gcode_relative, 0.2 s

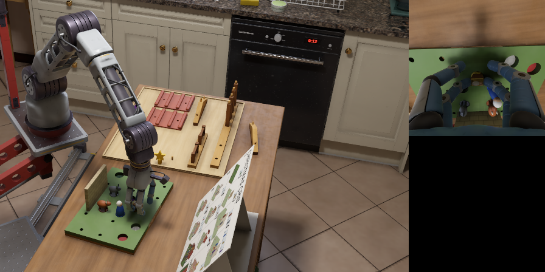R 348 -619 44, -1 -2 -100, -78 -62 2, 39, tips 18 -28 147, 18 27 147, -18 20 146, -18 -19 145. Base. Camera -266 -1791 1253, 47 66 -58, 83 -55 5

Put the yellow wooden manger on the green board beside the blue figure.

G91 G1 X0.0 Y0.1 Z-0.4 A0.0 B0.0 C0.0 S39.7
M100 (middle) 0.0 6.3 1.5
M100 (ring) 0.0 -6.5 1.7
